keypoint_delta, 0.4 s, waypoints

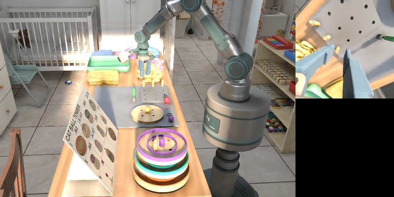R -24 707 1640, 1 100 0, -76 0 -65, 30. Base. Camera 823, 0 47 88, 100 -1 0

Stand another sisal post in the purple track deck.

R499533527498499502499499500 B500500500
